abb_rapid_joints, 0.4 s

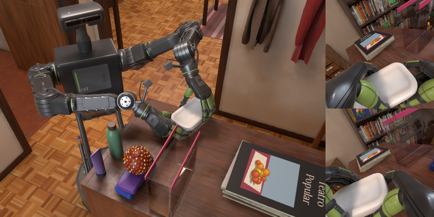R joints 105 -4 -91 66 -110 35 -69, 567 266 1201, 0 86 -51, 100 -1 -2, 74, tips 13 -3 125, 24 88 125, 6 84 125, -10 40 59, -21 40 54. L joints -36 127 58 92 93 -72 66, 544 317 1232, 13 -21 -97, -89 -45 -2, 94, tips 16 9 124, 20 -100 124, 4 -100 125, -13 -100 122, -28 -105 101. Torso joints 426. Camera 1224 -35 1955, -69 24 -68, 33 94 -1
T_ROB_R: MoveAbsJ [105.1,-3.6,-91.3,66.4,-110.5,35.5,-69.5], vmax, fine, tool0;
T_ROB_R: g_MoveTo 74.3;
T_ROB_R: Set_thumb [13.4,-3.4,125.2];
T_ROB_R: Set_index [23.7,87.7,125.1];
T_ROB_R: Set_middle [6.1,84.0,125.1];
T_ROB_R: Set_ring [-9.7,39.8,59.3];
T_ROB_R: Set_little [-21.2,39.9,53.5];
T_ROB_L: MoveAbsJ [-36.3,126.9,58.2,91.8,92.7,-72.3,65.6], vmax, fine, tool0;
T_ROB_L: g_MoveTo 94.3;
T_ROB_L: Set_thumb [16.1,9.1,124.0];
T_ROB_L: Set_index [20.5,-100.2,124.4];
T_ROB_L: Set_middle [3.8,-100.2,125.2];
T_ROB_L: Set_ring [-12.7,-100.2,121.5];
T_ROB_L: Set_little [-27.7,-105.3,101.1];
Set_torso [426.2];

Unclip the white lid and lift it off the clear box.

T_ROB_R: MoveAbsJ [104.9,-3.7,-91.4,66.4,-110.5,35.5,-69.4], vmax, fine, tool0;
T_ROB_R: g_MoveTo 63.0;
T_ROB_R: Set_thumb [16.4,10.2,128.1];
T_ROB_R: Set_index [22.8,74.8,125.1];
T_ROB_R: Set_middle [6.0,78.5,124.0];
T_ROB_R: Set_ring [-9.7,40.8,56.7];
T_ROB_R: Set_little [-21.2,40.8,51.9];
T_ROB_L: MoveAbsJ [-36.2,126.8,58.2,92.1,92.6,-72.0,65.6], vmax, fine, tool0;
T_ROB_L: g_MoveTo 79.4;
T_ROB_L: Set_thumb [14.0,-29.8,127.0];
T_ROB_L: Set_index [20.6,-76.8,125.8];
T_ROB_L: Set_middle [3.9,-84.7,125.0];
T_ROB_L: Set_ring [-12.5,-93.7,122.2];
